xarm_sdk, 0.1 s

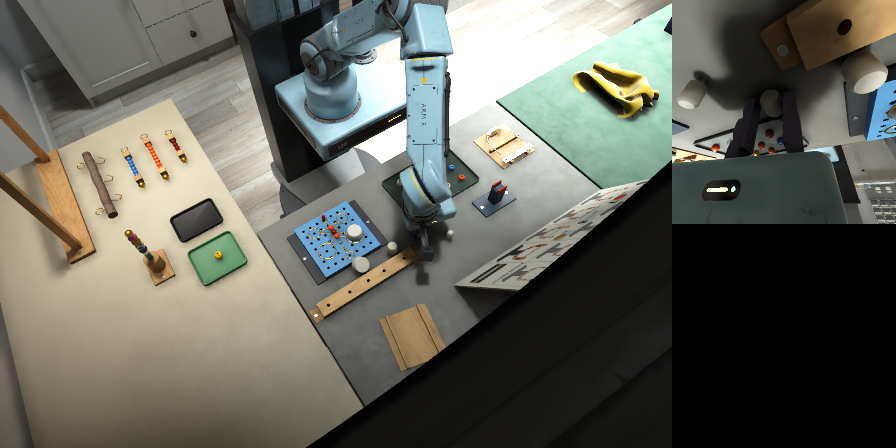R 573 -97 18, -9 2 -100, -25 -97 0, 27. Camera 955 -460 900, -48 22 -85, 52 85 -7
arm.set_servo_cartesian([573.5, -97.1, 18.3, 179.8, 5.0, -14.7])
arm.set_gripper_position(324)

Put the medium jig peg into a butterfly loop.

arm.set_servo_cartesian([576.3, -98.9, 15.8, 179.7, 17.8, -14.6])
